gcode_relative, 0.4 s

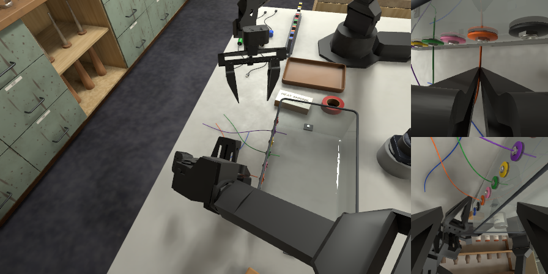R 372 -25 151, -16 65 -75, -98 -21 3, 66. L 369 127 53, -45 -51 -73, 10 79 -61, 1. Camera 360 410 561, 19 -58 -79, -98 -21 -8

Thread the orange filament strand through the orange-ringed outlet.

T2 G91 G1 X-1.6 Y0.6 Z-1.3 A0.0 B0.0 C-0.1 S0.5
